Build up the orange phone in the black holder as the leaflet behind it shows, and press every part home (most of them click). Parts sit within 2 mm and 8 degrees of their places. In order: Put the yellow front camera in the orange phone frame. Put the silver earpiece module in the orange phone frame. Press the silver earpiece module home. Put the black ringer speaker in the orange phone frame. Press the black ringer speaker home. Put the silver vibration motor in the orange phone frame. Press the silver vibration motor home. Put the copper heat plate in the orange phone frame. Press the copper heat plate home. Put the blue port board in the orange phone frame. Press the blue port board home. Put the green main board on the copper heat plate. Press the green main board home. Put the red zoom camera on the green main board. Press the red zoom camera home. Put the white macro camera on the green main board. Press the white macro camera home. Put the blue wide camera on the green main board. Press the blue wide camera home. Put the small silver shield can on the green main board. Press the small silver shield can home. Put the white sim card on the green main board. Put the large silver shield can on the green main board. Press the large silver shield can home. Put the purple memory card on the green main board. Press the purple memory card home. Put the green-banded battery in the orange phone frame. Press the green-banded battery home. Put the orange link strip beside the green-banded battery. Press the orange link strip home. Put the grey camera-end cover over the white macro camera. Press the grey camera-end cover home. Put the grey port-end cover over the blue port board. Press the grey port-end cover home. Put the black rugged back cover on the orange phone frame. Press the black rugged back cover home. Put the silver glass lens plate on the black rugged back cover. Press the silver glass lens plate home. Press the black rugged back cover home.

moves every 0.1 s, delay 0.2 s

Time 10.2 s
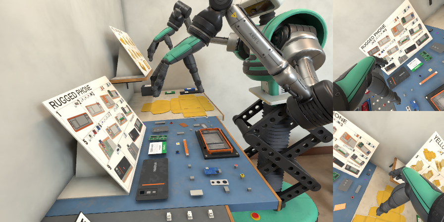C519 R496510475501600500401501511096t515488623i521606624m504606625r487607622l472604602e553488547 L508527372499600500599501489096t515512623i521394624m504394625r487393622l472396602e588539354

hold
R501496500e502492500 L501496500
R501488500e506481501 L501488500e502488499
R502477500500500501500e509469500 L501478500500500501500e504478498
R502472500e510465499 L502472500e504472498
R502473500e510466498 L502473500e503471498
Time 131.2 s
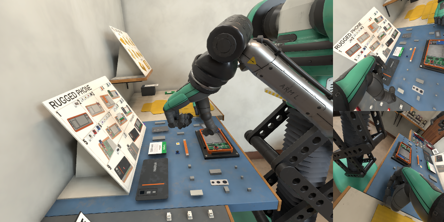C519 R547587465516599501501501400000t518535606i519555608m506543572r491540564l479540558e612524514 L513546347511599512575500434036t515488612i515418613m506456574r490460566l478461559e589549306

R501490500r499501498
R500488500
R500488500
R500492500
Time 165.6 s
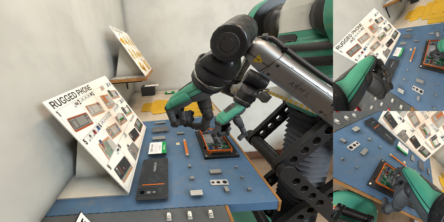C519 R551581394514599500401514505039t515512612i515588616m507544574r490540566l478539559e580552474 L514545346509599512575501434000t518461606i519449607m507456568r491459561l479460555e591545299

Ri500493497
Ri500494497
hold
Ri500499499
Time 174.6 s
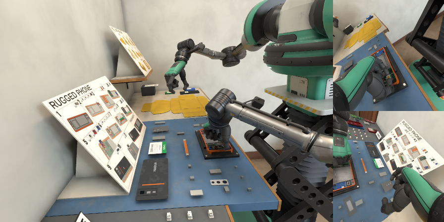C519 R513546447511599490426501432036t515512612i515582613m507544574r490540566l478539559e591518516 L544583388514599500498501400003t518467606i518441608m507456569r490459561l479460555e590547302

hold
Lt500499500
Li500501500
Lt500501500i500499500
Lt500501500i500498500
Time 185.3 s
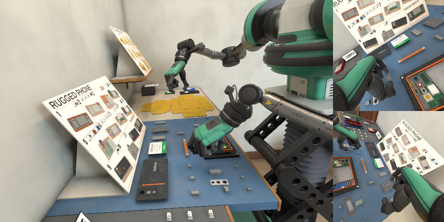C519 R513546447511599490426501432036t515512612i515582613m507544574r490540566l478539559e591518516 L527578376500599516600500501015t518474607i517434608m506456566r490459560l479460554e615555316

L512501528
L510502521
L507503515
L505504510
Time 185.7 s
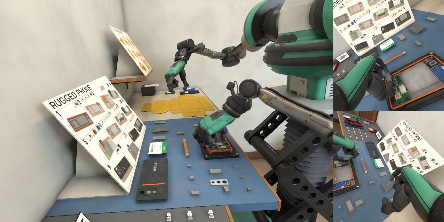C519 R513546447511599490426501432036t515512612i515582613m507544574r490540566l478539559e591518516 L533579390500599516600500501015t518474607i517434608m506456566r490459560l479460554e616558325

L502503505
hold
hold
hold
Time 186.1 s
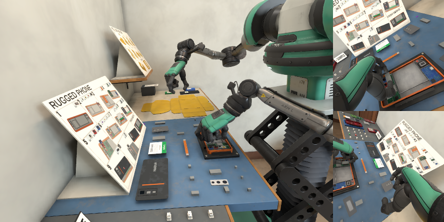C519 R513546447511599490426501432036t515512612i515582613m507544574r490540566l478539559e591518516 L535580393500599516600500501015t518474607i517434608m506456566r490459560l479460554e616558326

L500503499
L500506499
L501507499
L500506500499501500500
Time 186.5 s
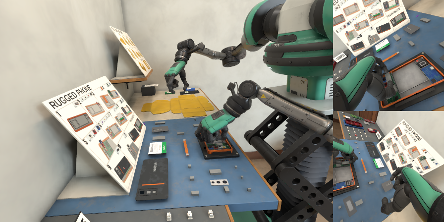C519 R513546447511599490426501432036t515512612i515582613m507544574r490540566l478539559e591518517 L534582393500599516600500501015t518474607i517434608m506456566r490459560l479460554e617558326

hold
L500501500
hold
hold
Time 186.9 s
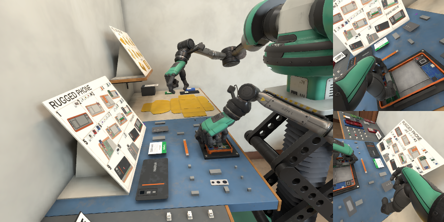C519 R513546447511599490426501432036t515512612i515582613m507544574r490540566l478539559e591518517 L534583393500599515600500500015t518474607i517434608m506456566r490459560l479460554e617558325

Lt499498499i501504498r500499499
Lt499499500i500501500r500500499
Lt500501500i500499500r500501500
Lt500502500r500500501
Lt500503500i499497500
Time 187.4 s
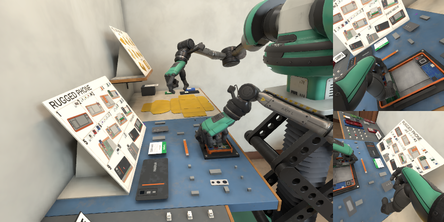C519 R513546447511599490426501432036t515512612i515582613m507544574r490540566l478539559e591518517 L535583393500599515600500500015t517474607i517434608m506456566r490459559l479460554e617558325

Lt500503500i500497500
Lt500501500i499497500
Li500497500
Li500499500
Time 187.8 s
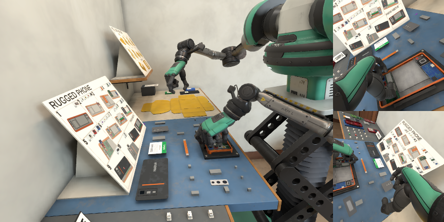C519 R513546447511599490426501432036t515512612i515582613m507544574r490540566l478539559e591518517 L535583393500599515600500500020t517477607i517430608m506456566r490459560l479460554e617558325

L500498500
L500496500
L500493500i500499500m500500502r500501501l500500502
L500492500i500499500m500501505r500501503
Li500500499m500500505r500502503
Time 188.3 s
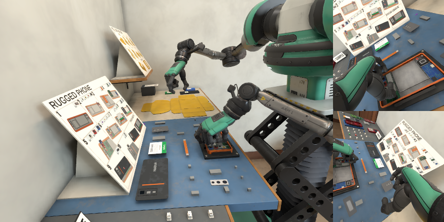C519 R513546447511599490426501432036t515512612i515582613m507544574r490540566l478539559e591518517 L535582393500599515600500500020t517477607i517429608m506456567r490459560l479460554e617558326

Li500501500m500500505r500501503l500500502
Lt500500499m500500503
Lr500500502l500500502
L501499500t499502500i499497500m500500501l500500502e497500498
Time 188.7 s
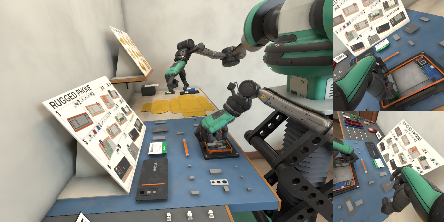C519 R513546447511599490426501432036t515512612i515582613m507544574r490540566l478539559e591518517 L535581393500599515600500500019t517477607i517430608m506456573r490461564l478460557e616558326

L507498500497500497500t499508501i499492500r500499501e496501502
L513498500493500494500t498511506i498489505r500499501l501501502e496502508
L517498501491500493500t499508505
L516499500491501493500t499504503
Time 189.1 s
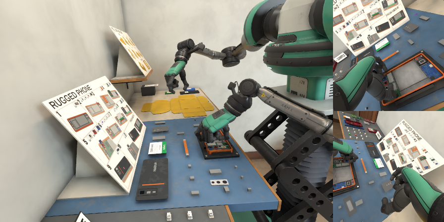C519 R513546447511599490426501432036t515512612i515582613m507544574r490540566l478539559e591518517 L537580393504599511600496500030t516484608i516422610m506456574r491460566l479460559e615558327

L513500500493501494500
L508502500495501495500
L504502500497500497500
hold
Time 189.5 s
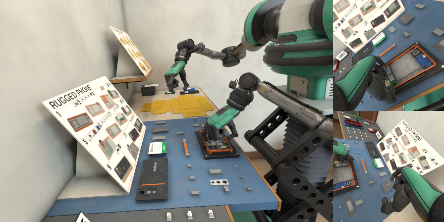C519 R513546447511599490426501432036t515512612i515582613m507544574r490540566l478539559e591518516 L543580393512599502599488500036t515488611i515418613m506456574r491460566l479461560e614559331

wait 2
L500501500
L500504500
L501506500
L501508500
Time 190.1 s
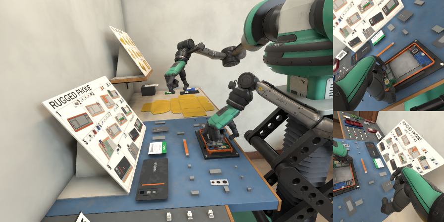C519 R513546447511599490426501432036t515512612i515582613m507544574r490540566l478539559e591518516 L543581393514599501599486500036t515488611i515418613m506456574r491460566l479461560e614559331

L501508500
L502508500i500499501
L502508500
L502509500i500498502
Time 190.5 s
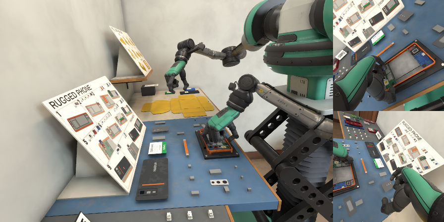C519 R513546447511599490426501432036t515512612i515582613m507544574r490540566l478539559e591518516 L543582393512599501599488501035t515488611i515419611m506456574r491460566l479461560e614559331

Li500498503
L503509501i500497504
Li500496504
hold
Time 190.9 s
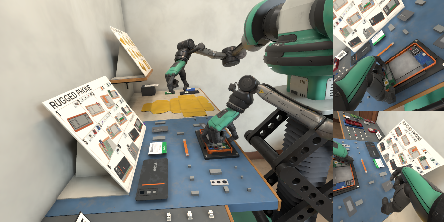C519 R513546447511599490426501432036t515512612i515582613m507544574r490540566l478539559e591518516 L543583393511599501599489501035t515488611i515420610m506456574r491460566l479461560e615559330

Li500495505
hold
Li500494505
R496503502500502500500t501505495i501494495 L502503500499502497500
R489508505500504500500t502511495i502489495 L502490499499504497500i500493505
R482514508500506500500t502511496i502489496 L496479493500507498500
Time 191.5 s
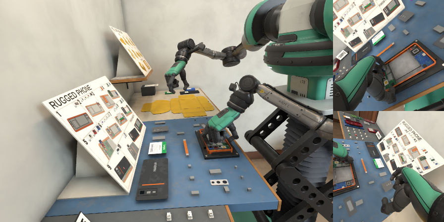C519 R513546447511599490426501433034t515513611i515580611m507544574r490540566l478539559e591518516 L543582393511599501599489500035t515488611i515419612m506456574r491460566l479461560e615559330

R475519511500509500500t501510498i501491499 L488472483502510500500i500498501
R469524513500512500500t501508499i501489500 L481471472503513500500i500503497
R464528516500514500500i501495500 L476472463504516501500i500504497
R460531517500515501500t501504500i501495500 L472472459505518502500
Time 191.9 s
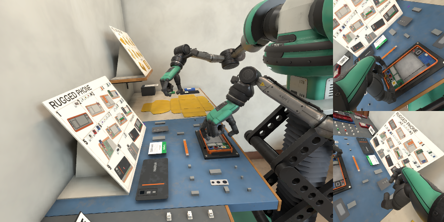C519 R503554452510599489418502442014t517526606i517567608m507544574r490540566l478539559e588522514 L539572387511599501599489487037t515488611i515415615m506456574r491460566l479461560e611559326

R459533518501516501500t499500500i500499499 L471472457505518502500i500501499
R459533518501516501500t499497499i500495498m500500498r500501499l501500499 L471472457505518501500
R459532518501516501500t499500500i500499500m500500501r500501500l501500500 L472473458505518501500
R461531518500515501500t500504500i500499501m500500501r500500501 L472473458505517501500
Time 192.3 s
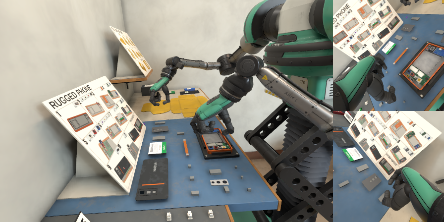C519 R487567458507599487408502461009t517529606i518562607m507544573r490540565l478539559e582529507 L528561369510599505592493462036t515488611i515418613m506456574r491460566l479461560e604555314

R464529516500514501500t501504501r500500501l500500501 L472473458505517501500
R469525514501512501500t501500500i500499500 L474475462505516500500
R475520511501510501500t501501499i501497499m500500497r500500498l500500498 L479479468505514500500
R482515508501507501500t500500499i500499500m499500500r501500500l501500500 L486486478503509500500
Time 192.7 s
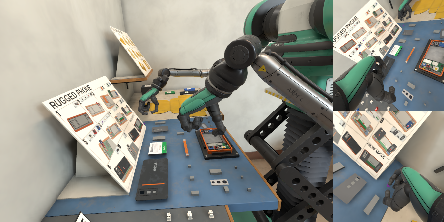C519 R472579464505599485402502479006t518531607i518561608m507544574r490540566l479539560e574534498 L518550352510599510580498441036t515488612i515418613m506456574r491460566l479461560e595550306

R488513505501504501500t500503499i500498499m500500499r500500499l500500499 L494493490501504500500
R493508503t500501501i500502501m500500502r500500501l500500501
R498504502500501501500i500502500
L500500500500500500500
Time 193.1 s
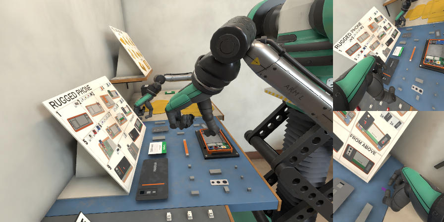C519 R466584467503599486401501486003t518533606i518559607m506543573r490540565l479539559e571535494 L514546346510599511575500434036t515488612i515418613m506456574r491460566l479461560e590548304

L500500500
R500500500
R500503499
R501507496
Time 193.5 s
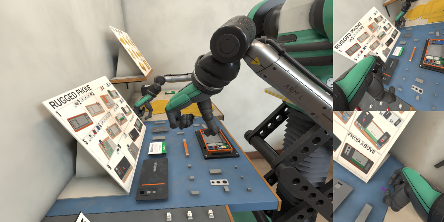C519 R466584467502599486401500486005t518533607i518561608m506544574r490540566l479539559e571535494 L514546346510599511575500434036t515488612i515418613m506456574r491460566l479461560e590548304

R501509495
R501510495
R500509497
R500507498
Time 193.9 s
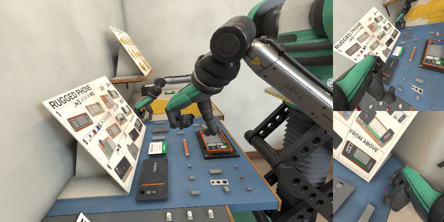C519 R466588466502599486401500487005t518533607i518561608m506544574r490540566l479539559e571536493 L514546346510599511575500434036t515488612i515418613m506456574r491460566l479461560e590548304

R500504500
hold
hold
hold
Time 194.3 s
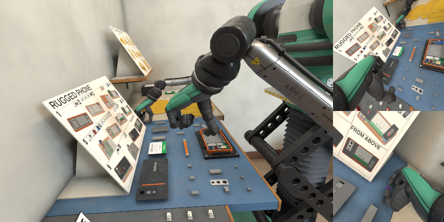C519 R466590465502599486401500487004t518533606i518561607m506544574r490540566l479539559e571537492 L514546346510599511575500434036t515488612i515418613m506456574r491460566l479461560e590548304

Rt499504500i500495500
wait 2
R500501500i500495500
Rt500497500
Rt500499499i500499499m500500499r500500499
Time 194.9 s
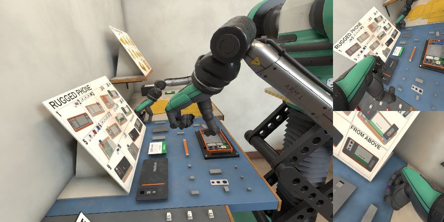C519 R466590465502599486401500487000t517537606i518557608m506544574r490540566l479539559e571537493 L514546346510599511575500434036t515488612i515418613m506456574r491460566l479461560e590548304

R501500500t501500499m500500497r500500498l500501498
R501496500t501503499i500499499r500500497l501500497
R500492500m500500497r500500497l501500497
R499489500t500502500i500498500m500500497l500500498
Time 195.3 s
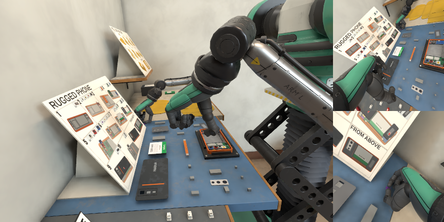C519 R466590465503599486401501486000t517535605i519556607m507544573r490540565l478539558e571537493 L514546346510599511575500434036t515488612i515418613m506456574r491460566l479461560e590548304

R500488500m500500497r500501498
R500487500l500501499
R500490500499500500500i500497499
R500494500
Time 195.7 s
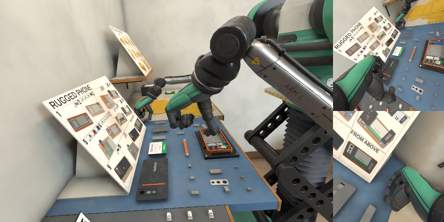C519 R466586465502599486401500487000t517536606i519555608m507544569r490541562l478540556e571536494 L514546346510599511575500434036t515488612i515418613m506456574r491460566l479461560e590548304

hold
hold
hold
R505495495
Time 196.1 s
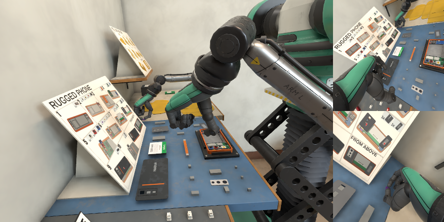C519 R466583465502599485401500486000t517535607i519555608m507544568r490541561l479540555e571535494 L514546346510599511575500434036t515488612i515418613m506456574r491460566l479461560e590548304

R510491490
R519491481500501500500
R528495474
R536498465500502500500
R540499462500502500500
